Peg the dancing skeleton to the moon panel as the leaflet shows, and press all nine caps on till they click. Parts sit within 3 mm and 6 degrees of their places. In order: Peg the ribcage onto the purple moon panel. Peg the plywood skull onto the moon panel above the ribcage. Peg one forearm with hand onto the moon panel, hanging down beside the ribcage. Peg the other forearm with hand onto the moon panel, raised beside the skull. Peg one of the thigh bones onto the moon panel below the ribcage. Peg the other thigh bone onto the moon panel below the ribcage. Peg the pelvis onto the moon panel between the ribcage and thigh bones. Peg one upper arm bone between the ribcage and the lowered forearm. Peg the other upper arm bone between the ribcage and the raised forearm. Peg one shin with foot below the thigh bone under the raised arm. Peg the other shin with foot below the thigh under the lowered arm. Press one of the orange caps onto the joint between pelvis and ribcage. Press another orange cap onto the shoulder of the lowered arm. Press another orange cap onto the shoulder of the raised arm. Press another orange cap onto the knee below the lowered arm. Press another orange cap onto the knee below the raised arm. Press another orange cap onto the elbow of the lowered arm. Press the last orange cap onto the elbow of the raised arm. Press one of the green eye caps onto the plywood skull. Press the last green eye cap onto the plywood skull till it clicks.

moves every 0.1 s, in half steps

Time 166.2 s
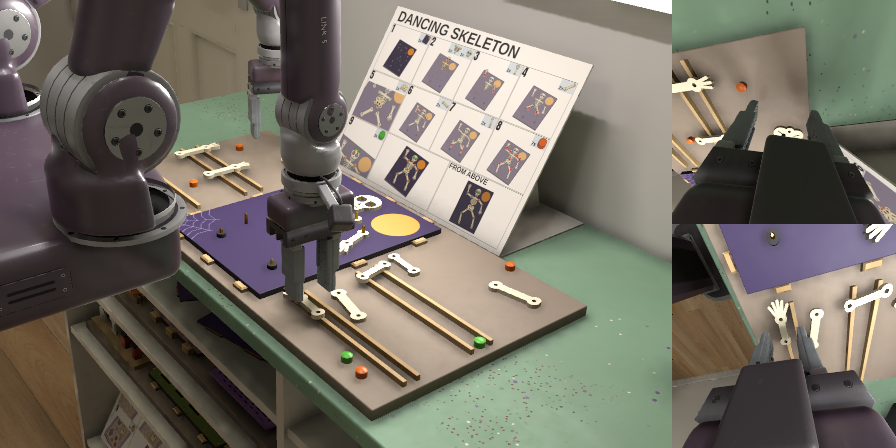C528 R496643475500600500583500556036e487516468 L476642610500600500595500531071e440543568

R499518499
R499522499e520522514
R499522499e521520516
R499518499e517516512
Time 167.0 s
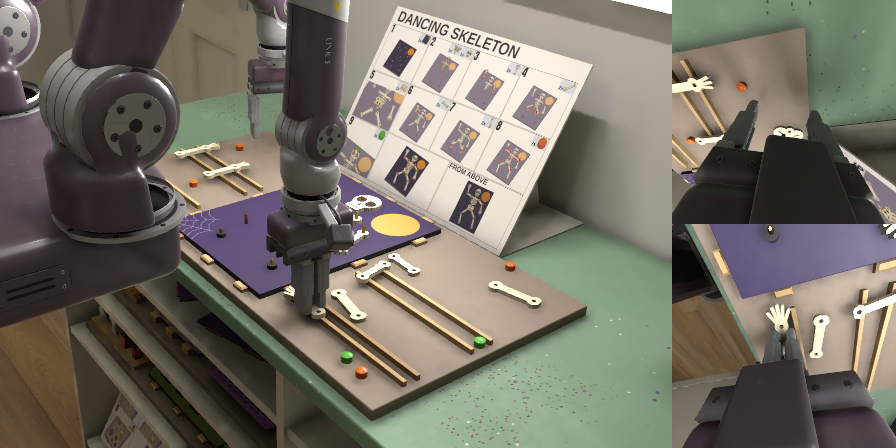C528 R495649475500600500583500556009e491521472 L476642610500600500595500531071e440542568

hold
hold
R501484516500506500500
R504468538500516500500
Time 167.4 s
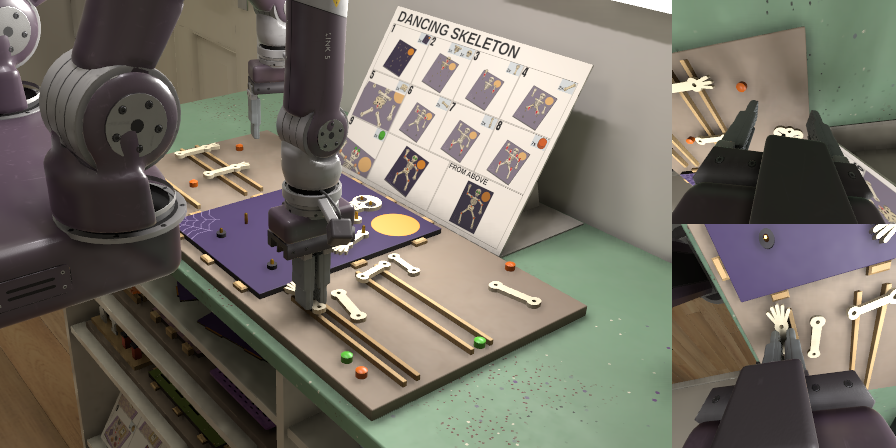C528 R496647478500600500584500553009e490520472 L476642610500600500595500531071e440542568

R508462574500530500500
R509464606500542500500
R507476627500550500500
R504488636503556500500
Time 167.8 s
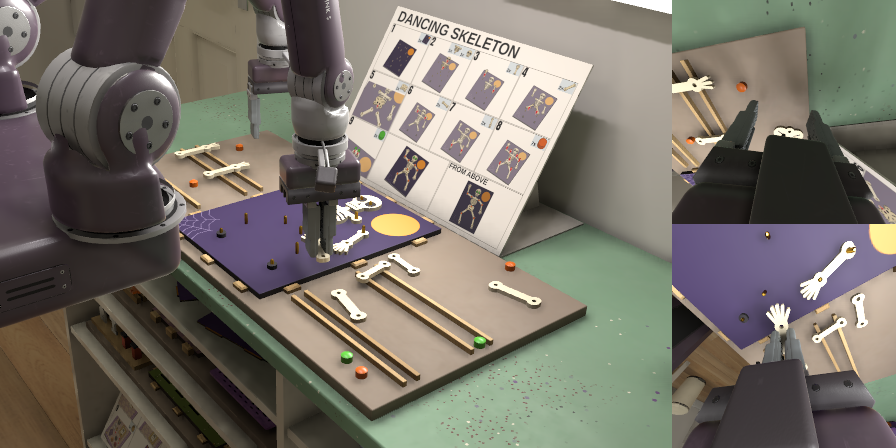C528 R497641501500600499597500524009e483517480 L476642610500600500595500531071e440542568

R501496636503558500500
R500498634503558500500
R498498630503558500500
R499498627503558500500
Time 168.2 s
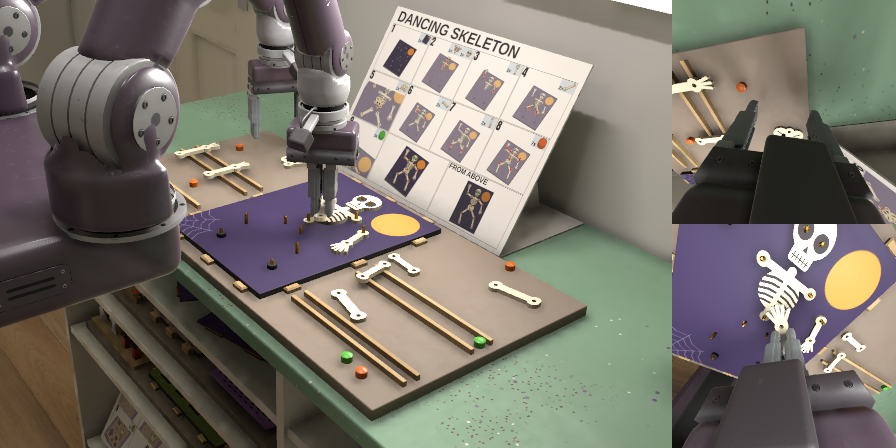C528 R497641529500600499598500482009e479524492 L476642610500600500595500531071e440542568

R497498626503556500500
R497500620503556500500
R499502607503552500500
R499504593503544500500
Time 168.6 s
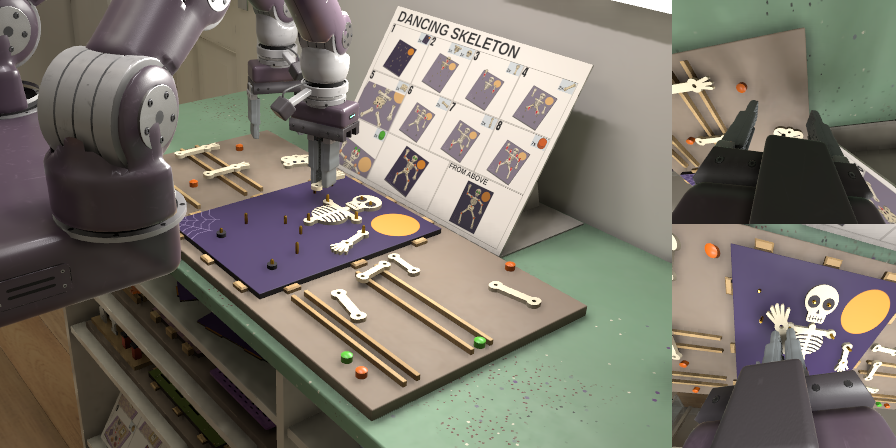C528 R497641553500600499584499446009e477536503 L476642610500600500595500531071e440542568

R499508571503534500500
R499510548503524500500
R498508527503514500500
R498502513503508500500
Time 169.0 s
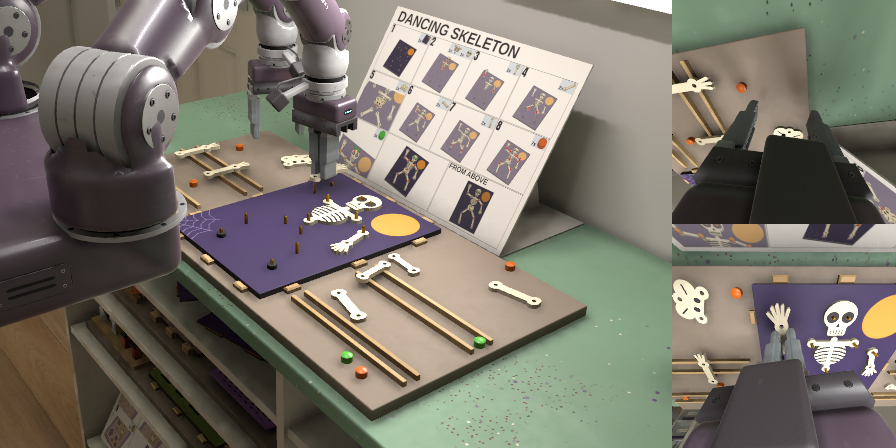C528 R496643563500600499575500433009e476546509 L476642610500600500595500531071e440542568

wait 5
R500498497
hold
hold
R500500497
R500504497
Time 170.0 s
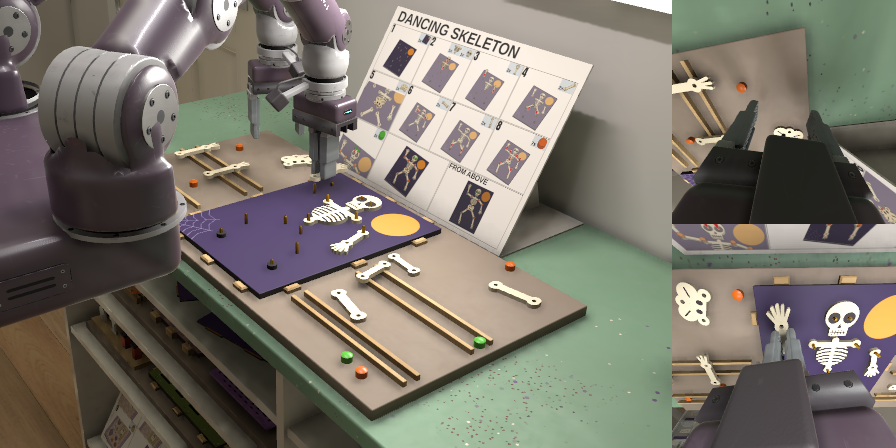C528 R496643563500600500574500433009e477546509 L476642610500600500595500531071e440542568

R500506497
R499506499
R497508497
R499512496
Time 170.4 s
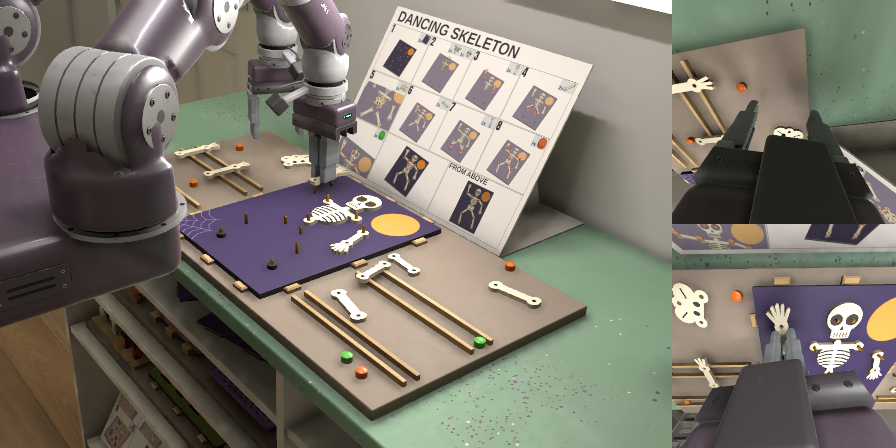C528 R496645563500600500574500433009e477547509 L476642610500600500595500531071e440542568

R500514497
R500512497
R500512497
R500510497
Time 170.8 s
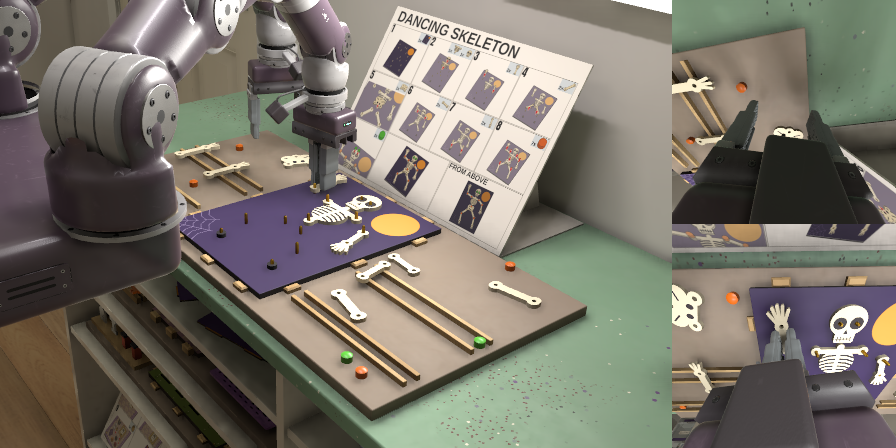C528 R496648563500600500574500433009e477550510 L476642610500600500595500531071e440542568

R499506499
hold
hold
R500500497
R500500497500500500510
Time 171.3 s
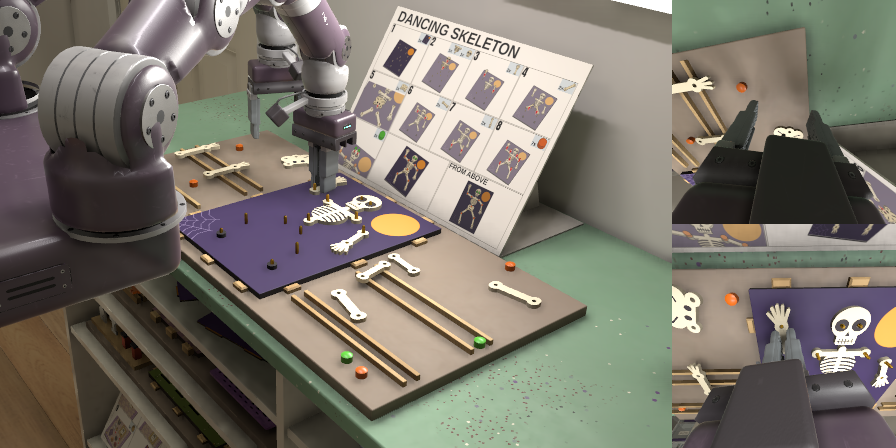C528 R496649563500600500574500433009e477550510 L476642610500600500595500531071e440542568

R500500497500500500508
hold
hold
R499496496
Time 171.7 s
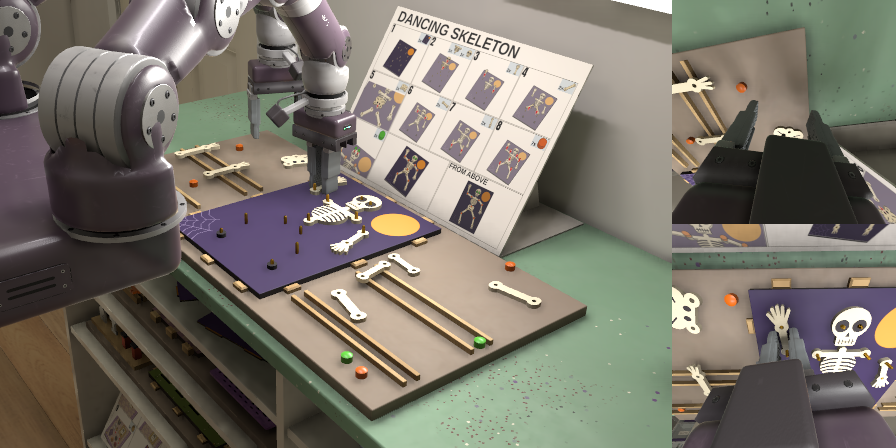C528 R496649563499600500574500433017e477551510 L476642610500600500595500531071e440542568

R499484496
R500470494501498499500
R503464483501492499500
R506466463500484500519
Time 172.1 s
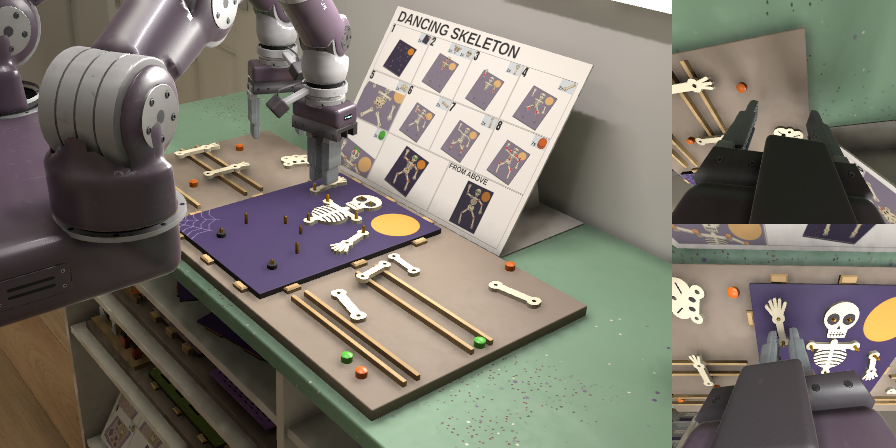C528 R497644561500600500577500436019e477546508 L476642610500600500595500531071e440542568

R513476437500472500500
R517488411499462501500
R520496394497454500500
R521498384499450499500
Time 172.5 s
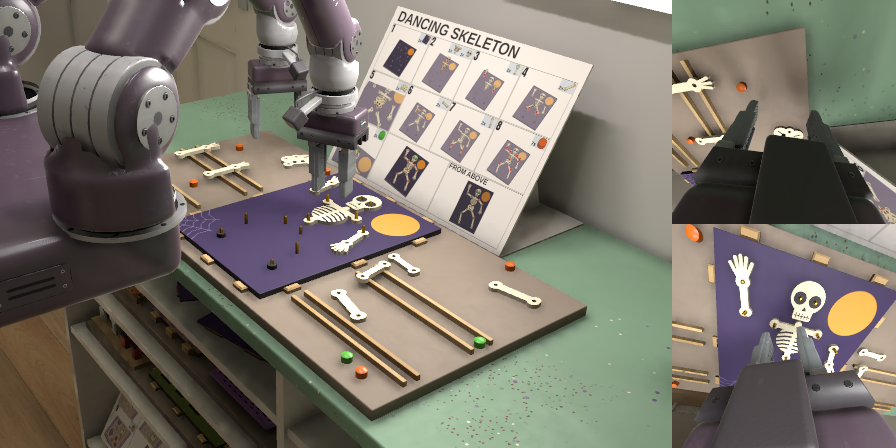C528 R501642542500600500592500460036e479534500 L476642610500600500595500531071e440542568

R521500379500448500500
R521502376499448501500
R520502372497448500500
R518502370497448500500
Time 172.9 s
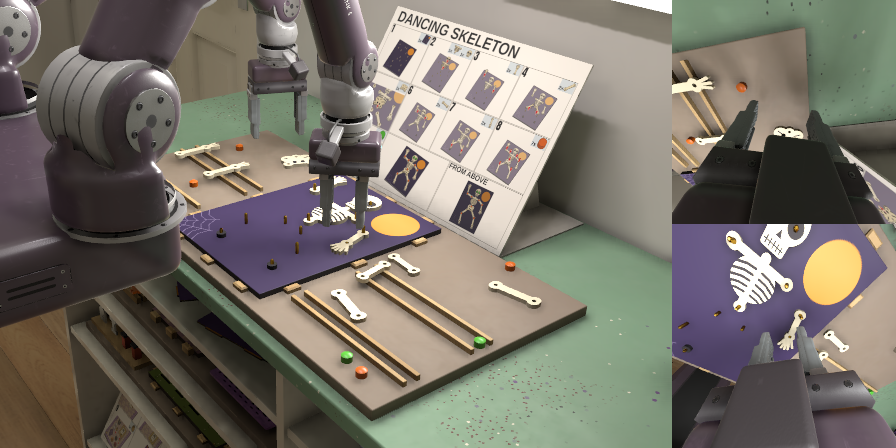C528 R506642516500600501600500498036e484524489 L476642610500600500595500531071e440542568

R514502369499450499500
R511504369499452499500
R506502380497456500500
R501502395497462500500
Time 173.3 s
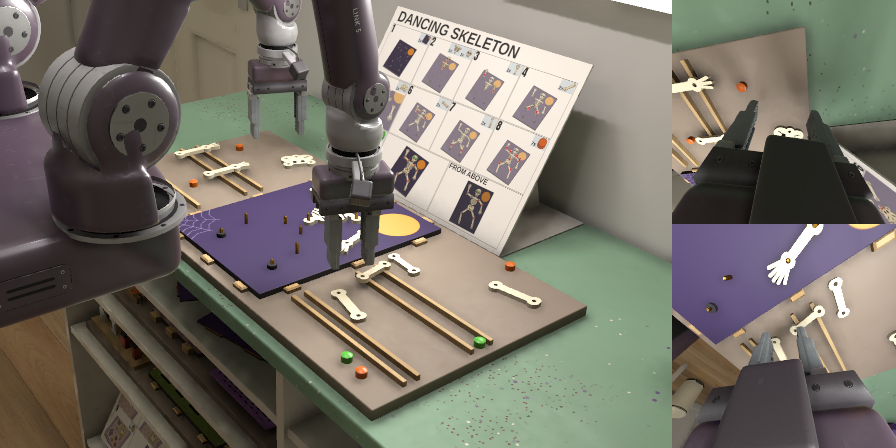C528 R508643493500600501596500527036e490519475 L476642610500600500595500531071e440542568

R500502419499472499500
R498502441499480499500
R498500463497488500500
R499500482499494501500
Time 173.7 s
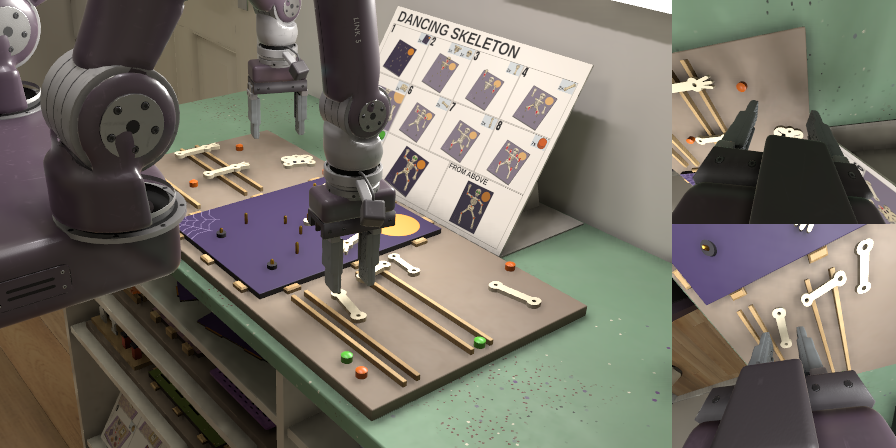C528 R508643480500600500590500543036e492518469 L476642610500600500595500531071e440542568

R499498493
hold
hold
hold
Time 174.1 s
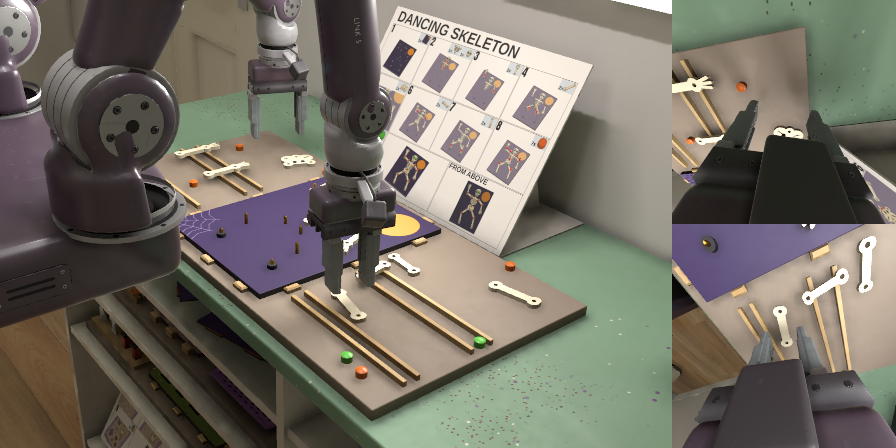C528 R508643479500600500590500543036e492518468 L476642610500600500595500531071e440542568

hold
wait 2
R496512504500500500484
R493526507
R494532506
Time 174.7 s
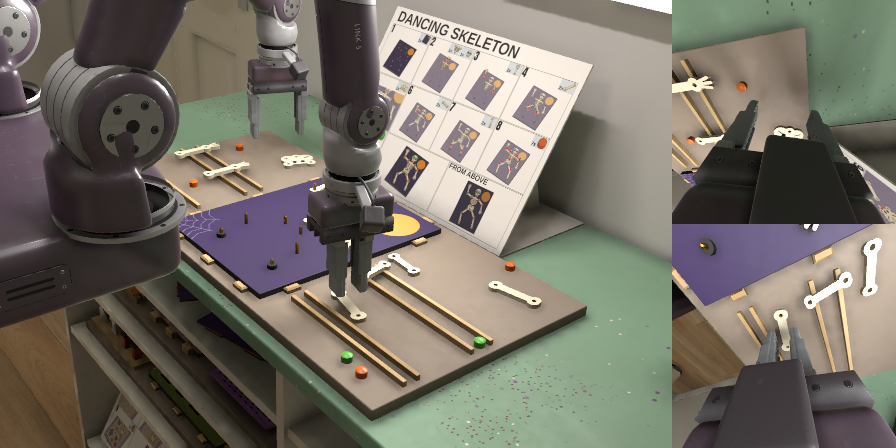C528 R507646480499600500590501543020e494520470 L476642610500600500595500531071e440542568

R499530501
R500522500
R499512499501500499480
hold
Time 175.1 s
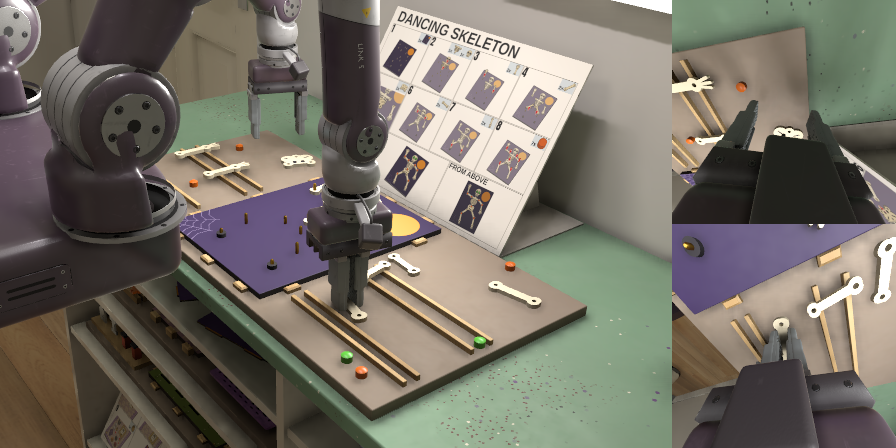C528 R507651481500600500590500543012e496524472 L476642610500600500595500531071e440542568

R499502499500500500500
hold
hold
hold
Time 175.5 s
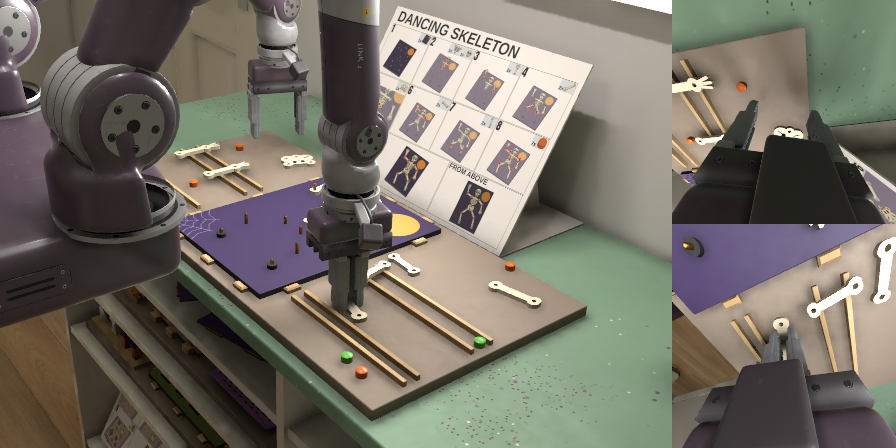C528 R507651481500600500590500543012e496524472 L476642610500600500595500531071e440542568

R497486500
R496472507500494500500
R488458534500480500500
R478456563500466500500
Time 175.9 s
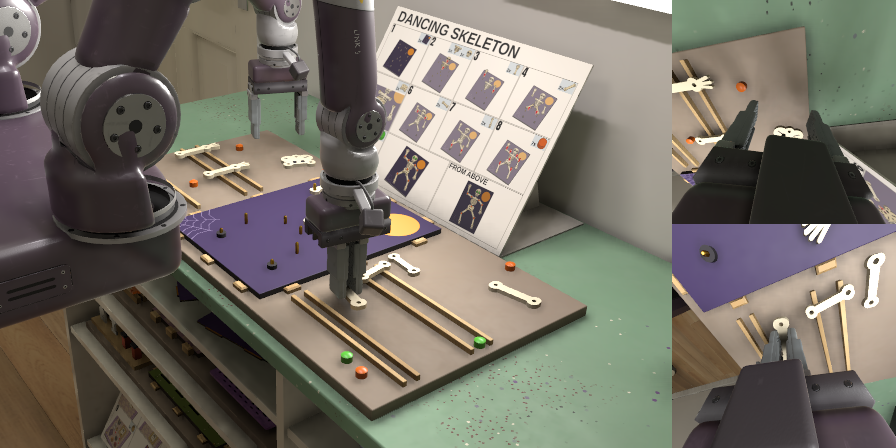C528 R506646484500600500587500549012e492520472 L476642610500600500595500531071e440542568

R464464592500450500500
R451478610500438500500
R441490614501434501500
R431498610501432501500
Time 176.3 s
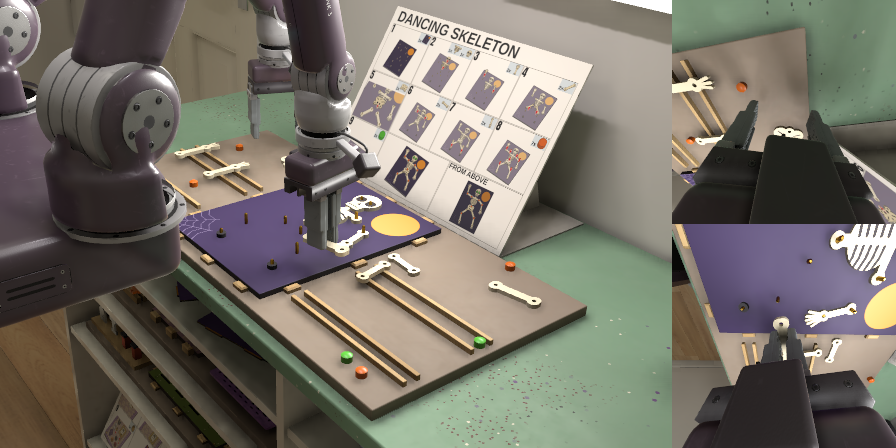C528 R497641505501600499560501580012e481519483 L476642610500600500595500531071e440542568

R428498601501432501500
R428498590501436501500
R435498574503442503500
R446500559503450503500
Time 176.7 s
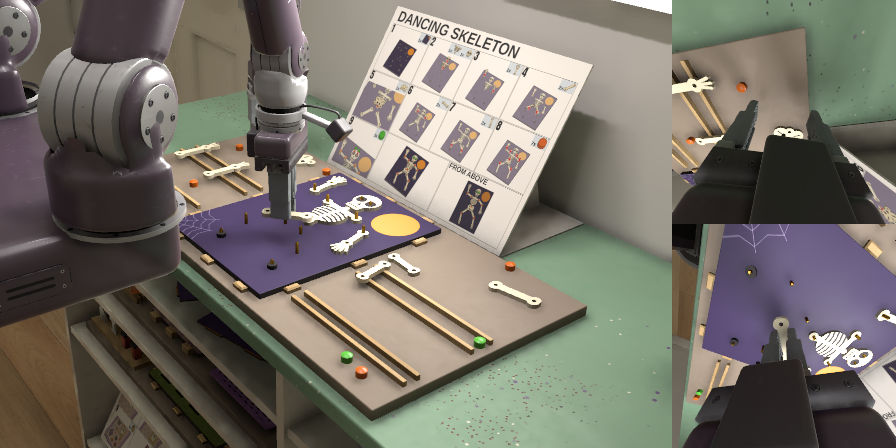C528 R482641524501600499518501598012e470522493 L476642610500600500595500531071e440542568

R458506543501462501500
R471512528501474501500
R484510515501484501500
R493504507
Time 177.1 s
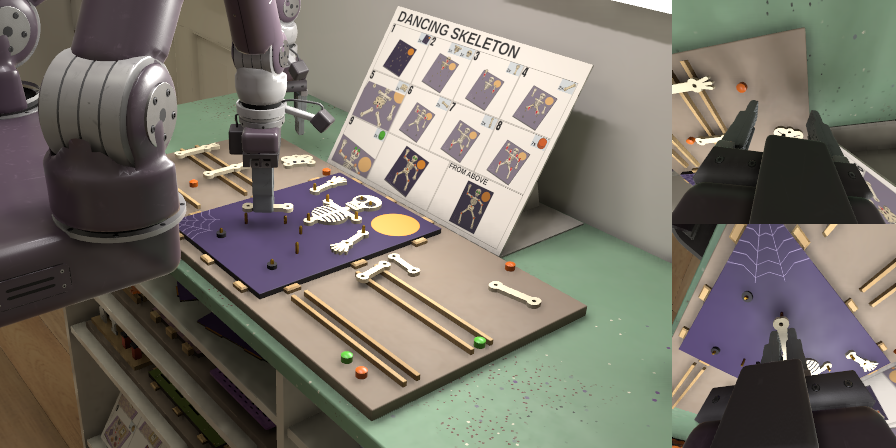C528 R476642531500600499497501600012e466525497 L476642610500600500595500531071e440542568

hold
hold
hold
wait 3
R497502497
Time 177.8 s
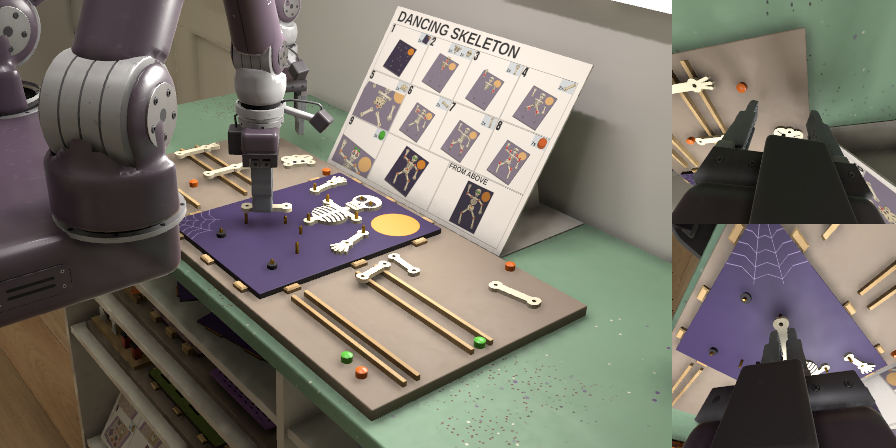C528 R475643532500600500496500600012e466525497 L476642610500600500595500531071e440542568

R496502496501498499500
hold
hold
R500500497
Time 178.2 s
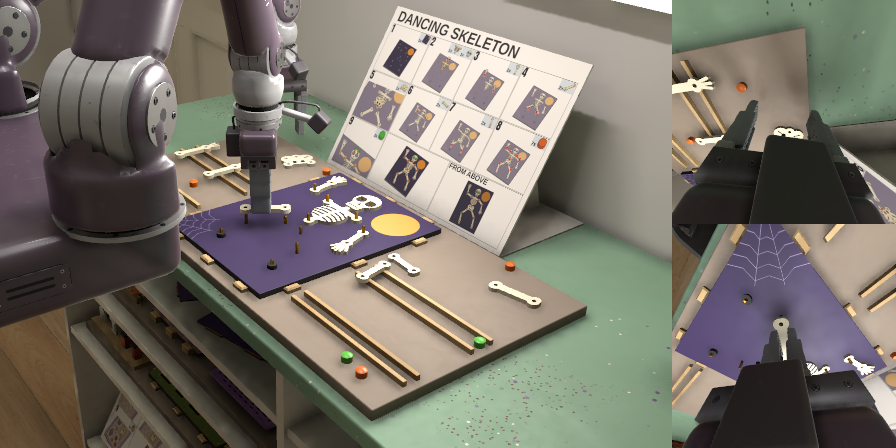C528 R475643532500600500495500600012e466525497 L476642610500600500595500531071e440542568

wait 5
R500498497
hold
hold
hold
hold
R500502497
R500504497
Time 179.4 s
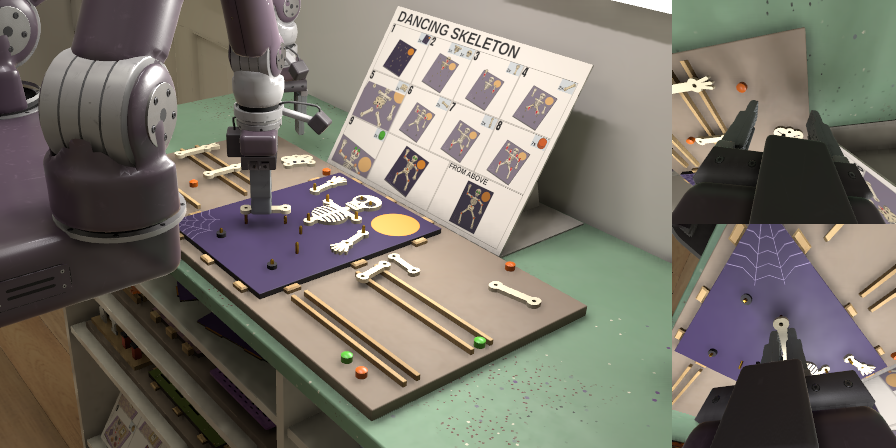C528 R475644532500600500495500600012e466525497 L476642610500600500595500531071e440542568

R500508497
R500512497
R500514497
R499512499
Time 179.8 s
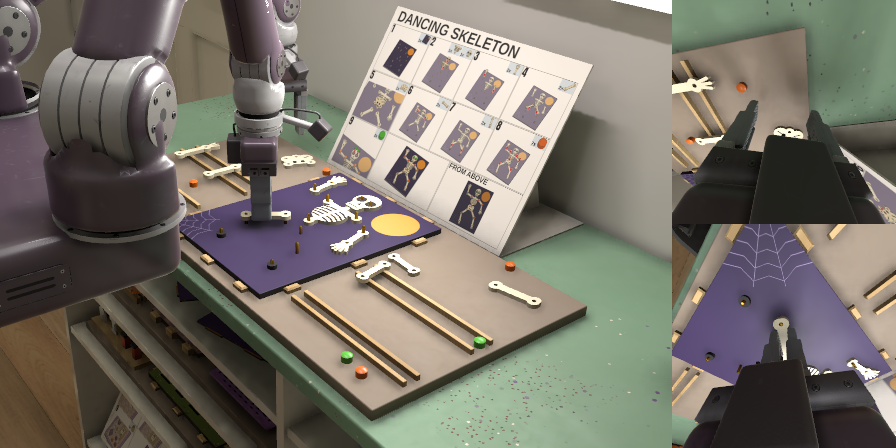C528 R475646532500600500495500600012e466527499 L476642610500600500595500531071e440542568

R499512499
R500512497
hold
hold
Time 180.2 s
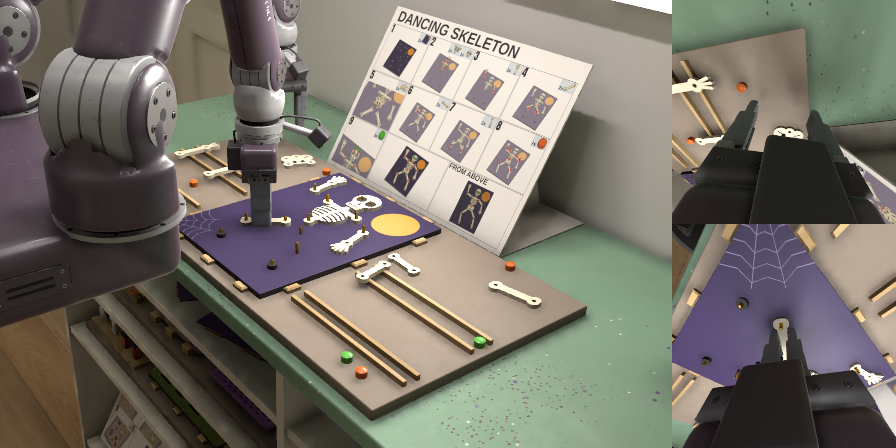C528 R475649532500600500495500600012e466529500 L476642610500600500595500531071e440542568

R501500499500500500510
R501500499500500500507
R499496499
R497484497
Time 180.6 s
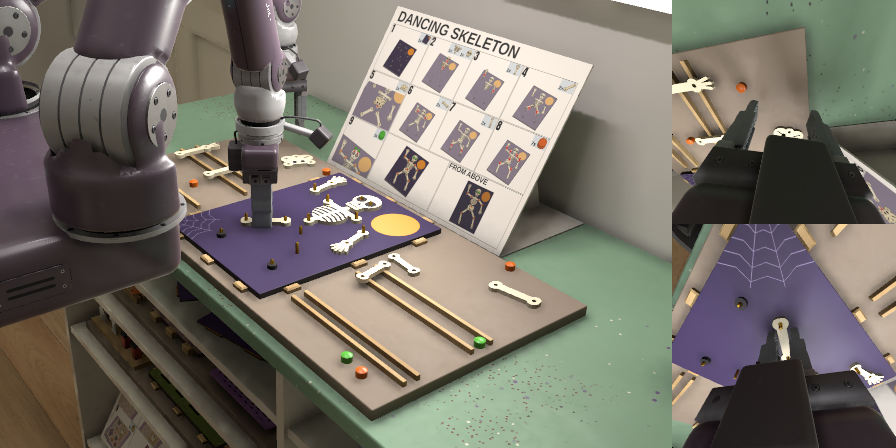C528 R475649532500600500495500600019e466529500 L476642610500600500595500531071e440542568

R501472496500502500500
R518466490500506500500
R540468481500510500517
R568478470500516500500
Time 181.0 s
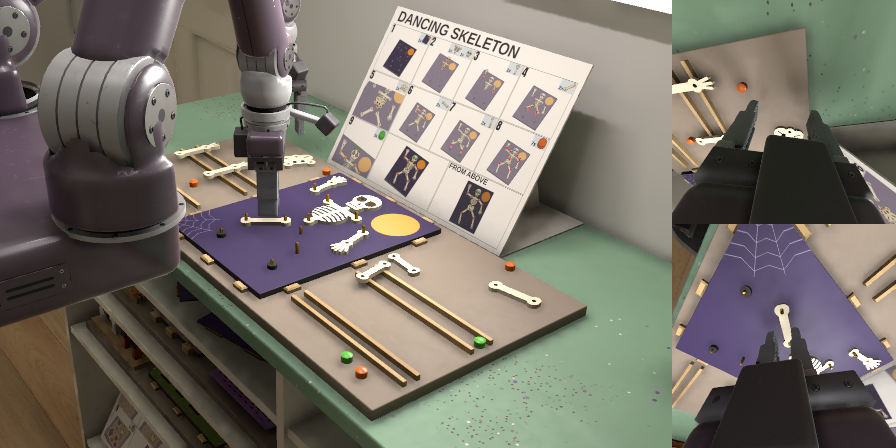C528 R479643530500600500499500600035e468524496 L476642610500600500595500531071e440542568

R592490460500522500500
R608496450500526500500
R612498446499528499500
R614500442499528499500
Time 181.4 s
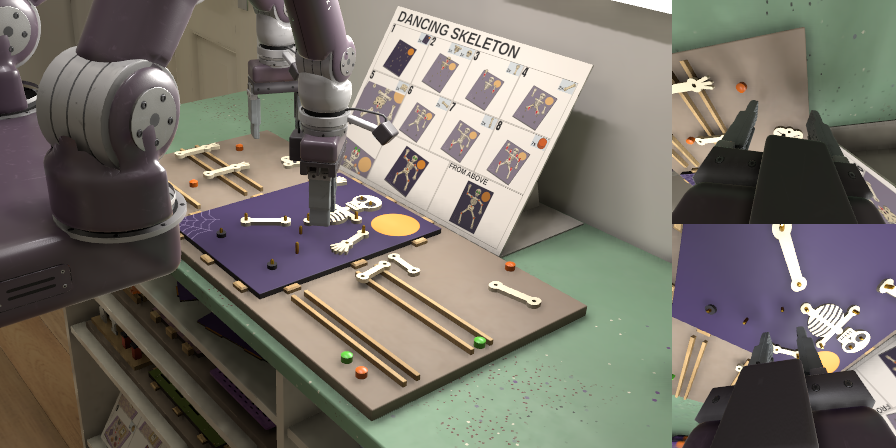C528 R501641521499600500517500599036e482524489 L476642610500600500595500531071e440542568

R614502442499528499500
R614502442500528497500
R611502439500528497500
R612502438500528497500
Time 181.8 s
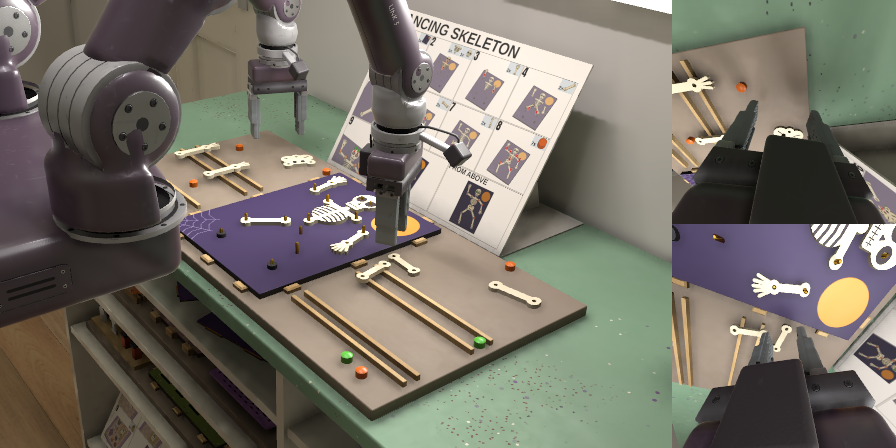C528 R525642509499600501537500593036e496527481 L476642610500600500595500531071e440542568

R610504438499528499500
R608502439499528499500
R601502440499526499500
R588502447500524497500
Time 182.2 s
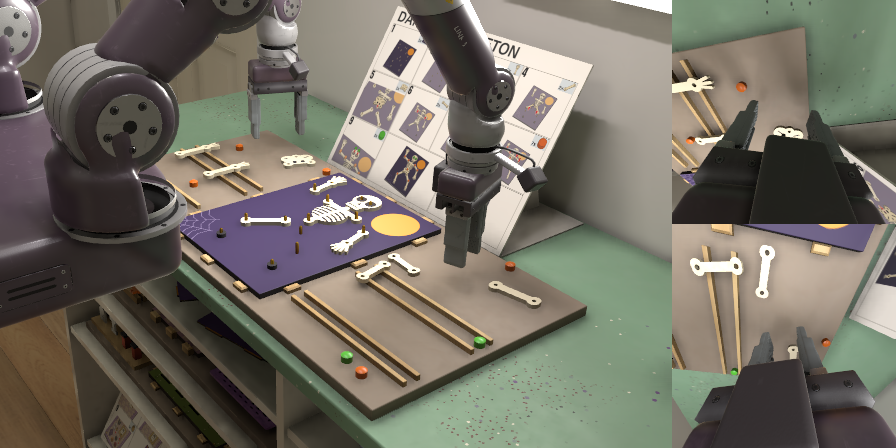C528 R545642498499600500553500585036e508533472 L476642610500600500595500531071e440542568

R575502454500520497500
R557502467499516499500
R540500478499512499500
R523500486
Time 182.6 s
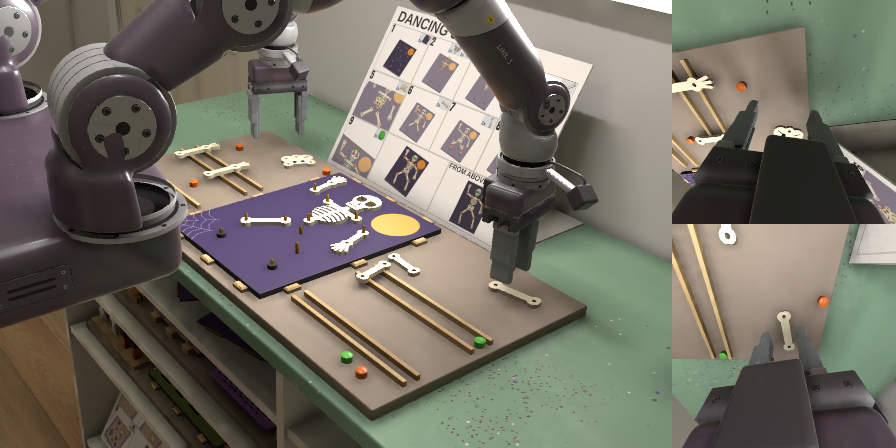C528 R560643490499600500565500576036e514538468 L476642610500600500595500531071e440542568

R510498493
R503498497
hold
R499498499499502499500
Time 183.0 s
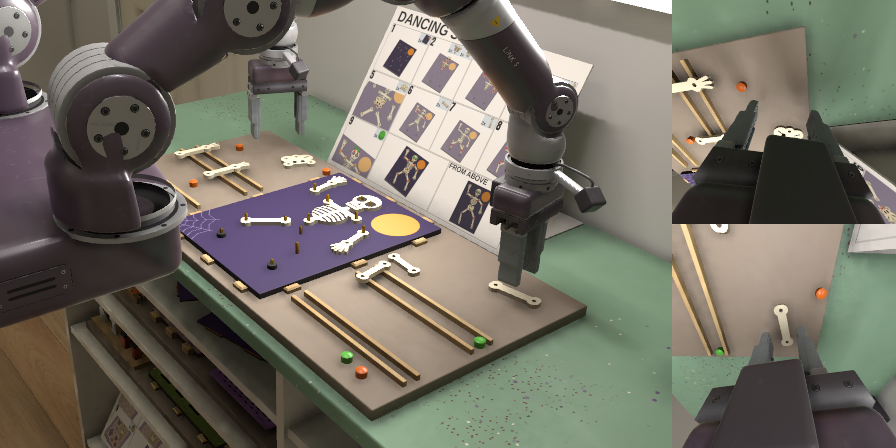C528 R562643489500600500565500576036e515539467 L476642610500600500595500531071e440542568

hold
hold
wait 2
R497498500
hold
